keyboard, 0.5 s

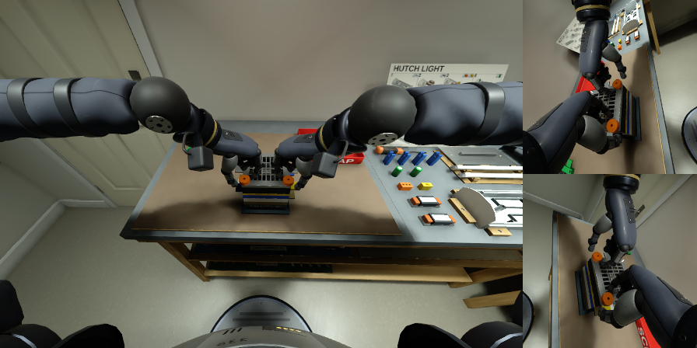R 64 313 265, 0 100 1, -76 0 65, 22, tips 15 21 125, 15 72 125, 6 43 74, -10 40 66, -21 39 60. L -39 312 269, -1 100 0, -88 -1 -48, 22, tips 15 -21 125, 15 -72 125, 6 -43 74, -10 -41 66, -22 -39 59. Base. Head 0 48. Camera 466, 0 74 67, 100 0 0

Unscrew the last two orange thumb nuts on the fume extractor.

R> a1 s1 e52 x1 L> a1 e52 x1
